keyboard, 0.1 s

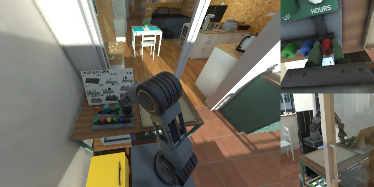R -92 637 345, -1 100 0, 100 1 7, 27. Base. Head -7 47. Camera 693, 0 73 68, 100 0 0

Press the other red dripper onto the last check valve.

> f2 x27
